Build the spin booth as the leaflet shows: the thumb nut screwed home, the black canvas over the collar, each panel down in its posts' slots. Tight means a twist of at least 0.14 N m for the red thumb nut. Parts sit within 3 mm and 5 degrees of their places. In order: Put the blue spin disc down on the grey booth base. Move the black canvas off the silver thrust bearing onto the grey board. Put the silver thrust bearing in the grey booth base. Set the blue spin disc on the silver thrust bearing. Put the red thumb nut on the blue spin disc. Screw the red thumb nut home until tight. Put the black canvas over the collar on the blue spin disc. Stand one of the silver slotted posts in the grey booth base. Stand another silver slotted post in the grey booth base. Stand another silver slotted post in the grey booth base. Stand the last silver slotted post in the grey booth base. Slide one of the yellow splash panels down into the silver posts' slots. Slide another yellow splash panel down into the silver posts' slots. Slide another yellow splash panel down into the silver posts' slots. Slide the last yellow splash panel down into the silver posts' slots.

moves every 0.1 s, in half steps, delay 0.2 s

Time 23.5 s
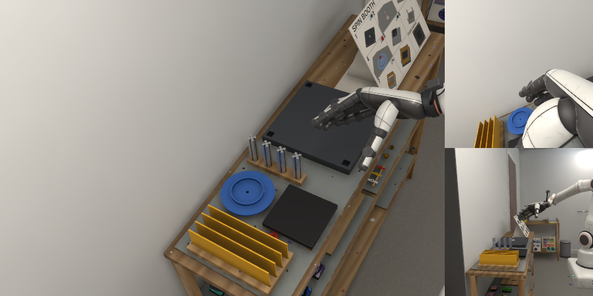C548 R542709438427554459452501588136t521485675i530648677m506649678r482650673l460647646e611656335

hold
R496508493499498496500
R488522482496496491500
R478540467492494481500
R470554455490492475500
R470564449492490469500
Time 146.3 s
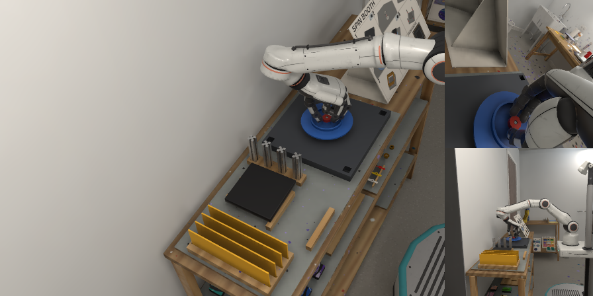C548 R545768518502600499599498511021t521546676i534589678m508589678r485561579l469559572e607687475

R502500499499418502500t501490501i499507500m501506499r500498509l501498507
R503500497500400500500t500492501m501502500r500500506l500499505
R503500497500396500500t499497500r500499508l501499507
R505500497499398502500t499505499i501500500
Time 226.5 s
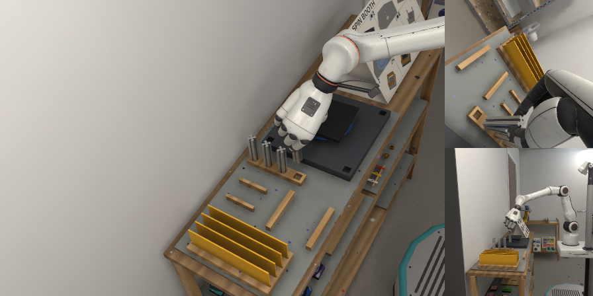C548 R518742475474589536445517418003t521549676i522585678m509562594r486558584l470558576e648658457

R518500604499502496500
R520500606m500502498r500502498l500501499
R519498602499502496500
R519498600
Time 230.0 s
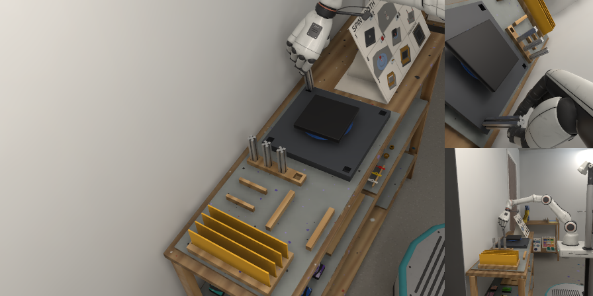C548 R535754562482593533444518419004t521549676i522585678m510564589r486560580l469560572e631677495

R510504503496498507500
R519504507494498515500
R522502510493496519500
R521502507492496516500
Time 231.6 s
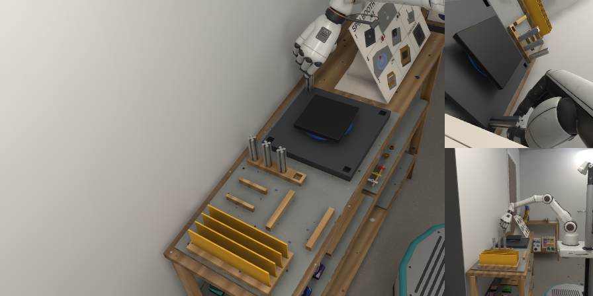C548 R538760563473591531443511418005t522548676i522584678m510564589r485561579l469560572e635675495

Rt500508498i501492498
Rt500501500i500499500
Rt500499500i500501500
Rt500499500i500501500
Rt500498500i500502500
Rt500498500i499502500
Rt500491500i499509500m500497504r500500504l501497503
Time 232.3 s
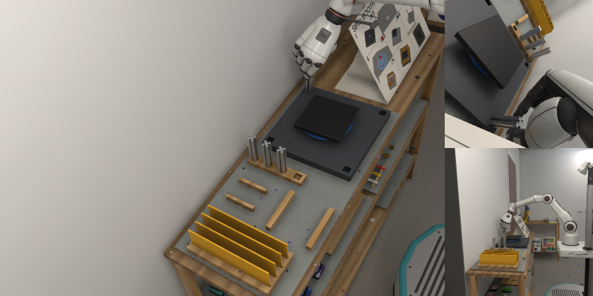C548 R538760563473591532443512418008t522546677i522586678m510564589r485561579l469560572e635675495

Rt500488500i499513500m500499505r500498505l500498504
Ri500510500m499498510r500497510l501497508
Ri500505500m499501507l501500505
Rt500498500m500500504r500500505l501500503
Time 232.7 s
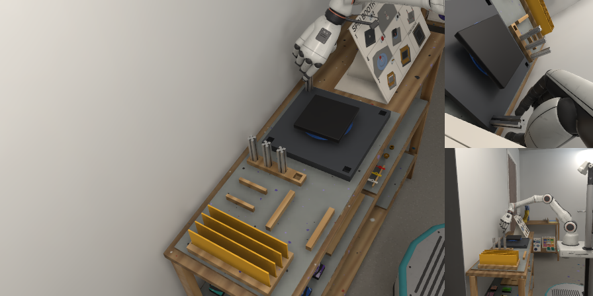C548 R538760563474591532443512418022t522536677i521597678m510563594r485559584l469557576e635675495

Rm500500503r500500503l501500502
Rm500500503r500500503l500500502
Rm500500503l500500502
R501486498m500500503r500499502l500500502
R501464498m500500503
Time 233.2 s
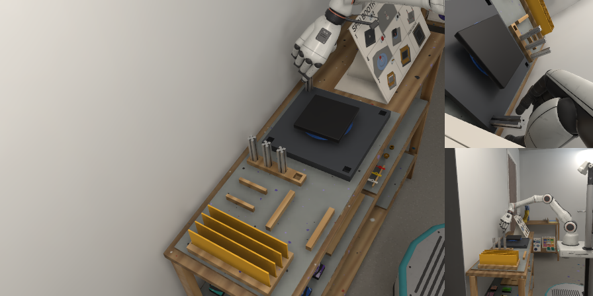C548 R538760563474591532443512418027t521533677i522600678m509562601r485558592l469556582e635675495

R499450487
R495448470499500502500m500500502l501499501
R486462443499500504500
R477482413499500504500
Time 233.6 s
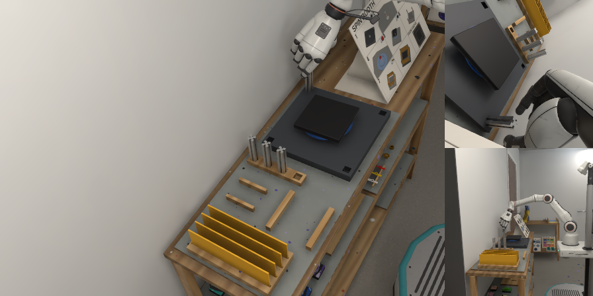C548 R538754562473591532443512418027t521533677i522600678m509562604r486557594l469556583e636674493

R473496396499500504500
R474500392498500506500
R475498396498498506500
R474500394498498506500
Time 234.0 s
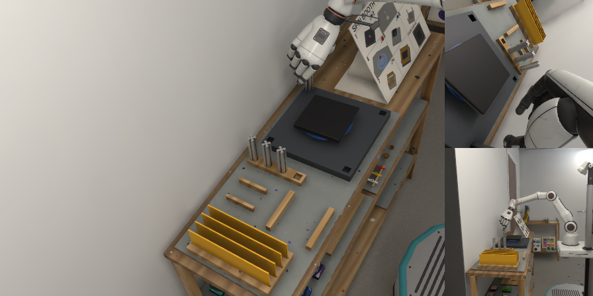C548 R533749545471590531443510418027t521533677i522600678m509562605r486557594l470555584e639667483

R472500392497498505500
R476498395496498507500
R474498392496498507500
R476498395497498505500
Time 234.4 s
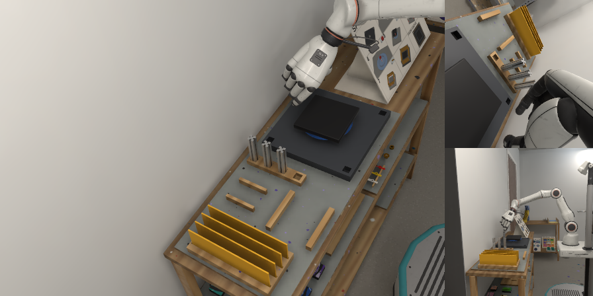C548 R526750523468589531443508418027t521533677i522600678m509562605r486557594l470555584e643662473

R473498396498498506500
R474498394498498508500
R475498396496498507500
R477500399496498507500
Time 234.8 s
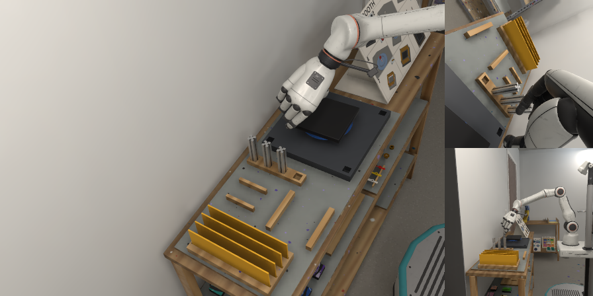C548 R520750499464589530443505418027t521533677i522600678m509562605r486557594l470555584e646659464

R479506422
R479516453
R484520481497500503500
hold
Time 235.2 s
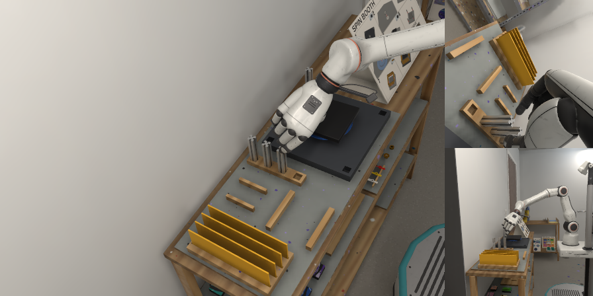C548 R514750478461587528443502418027t521533677i522600678m509562605r486557594l470555584e648658459

R502500501499498502500
hold
hold
hold
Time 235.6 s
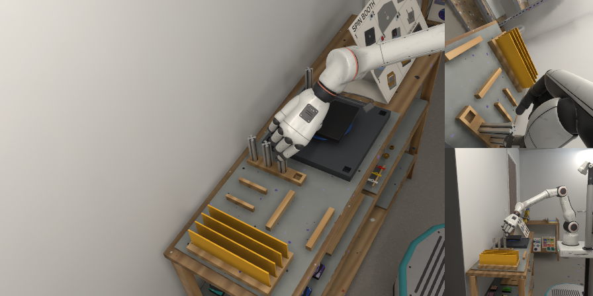C548 R511753476460587528444500417027t521533677i522600678m509562605r486557594l470555584e646659459

hold
R503498503
hold
hold
hold
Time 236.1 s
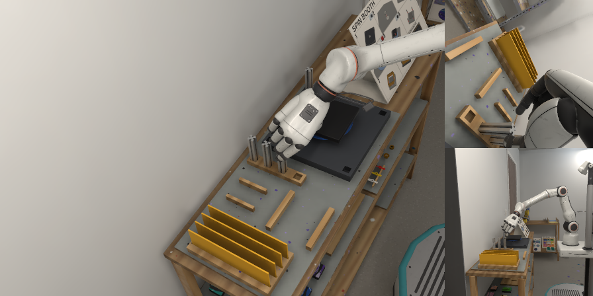C548 R511753476460587528444500417027t521533677i522600678m509562605r486557594l470555584e645659459

R494512507t500505500i500495500
R485526511
R482534512499500502500t500505500i500494500
R485528511t500505500i500495500
R494516507t500504499i500495499m500500499
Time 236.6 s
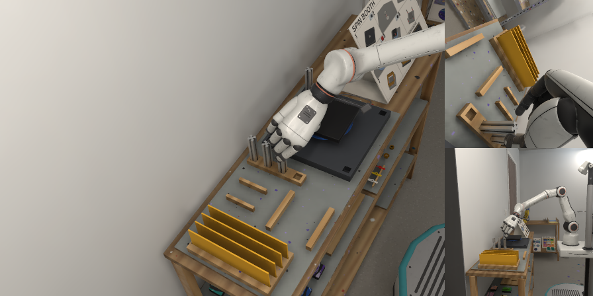C548 R510756477460587528444500417021t522536677i522597678m509562605r486557594l470555584e643660460

Rt500513497i501487497m500500496r500501497l501501497
Rt500501499i500497499m499500500r500501500l501500500
R502496501t500506499i500493499m500500498r500501498l500500499
Rt500494502i499506502m500500503r500500502l500499502
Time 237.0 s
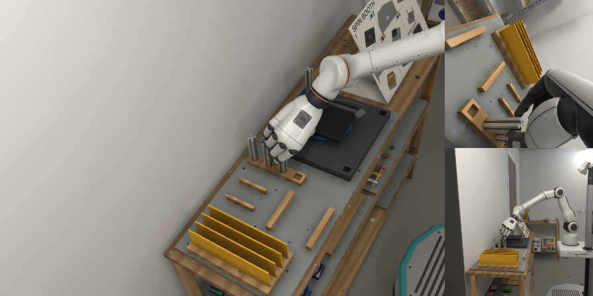C548 R507761478459587527444500417011t522543676i522589677m509562604r486557593l470556584e639661462

Rt500496501i499505501
Rt500496501i500503501
Rt500505500i500496500
Rt500505500
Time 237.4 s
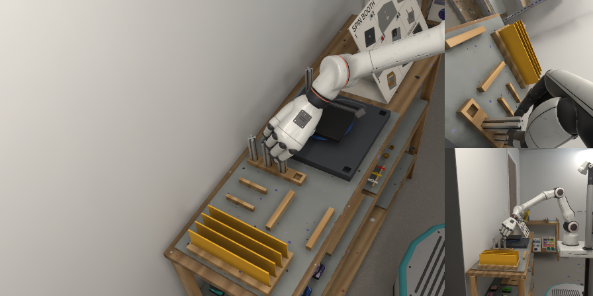C548 R507761478459587528444500417012t522543676i522590678m509561605r486557594l470555584e639661462

Rt500505500i500495500
Rt500504500i501495500
Ri501495500
Rt500503499i500496499m500500499r500500499
